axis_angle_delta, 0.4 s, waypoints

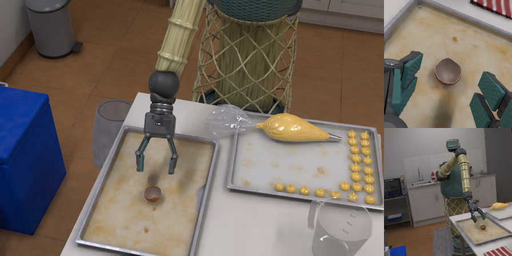R 974 -126 929, 75 10 -65, 14 -99 1, 72. Camera 1821 151 1975, -69 -15 -71, -23 97 2

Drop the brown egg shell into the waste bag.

position: 5.3 0.6 -4.1; rotation: 0.30 -0.95 -0.11 0.6
